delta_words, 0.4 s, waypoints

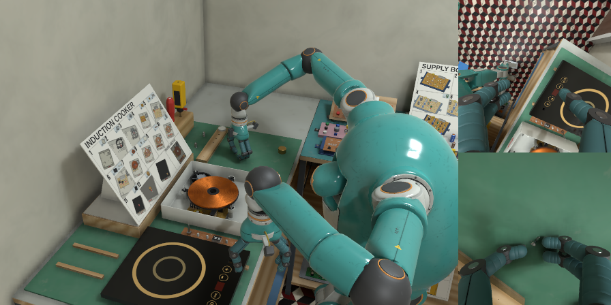R 40 965 1433, -1 100 0, 55 0 -84, 21, tips 0 -19 130, 12 18 131, -12 19 131. L 74 778 708, 1 100 0, -99 1 -12, 78, tips 0 48 146, 12 -47 147, -12 -47 147. Base. Camera 976, 0 55 83, 100 -1 0

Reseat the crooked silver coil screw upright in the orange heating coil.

R up 9t500501500i500500500m500499500 L tipaway 0 open 1t500500500i500500500m500499500
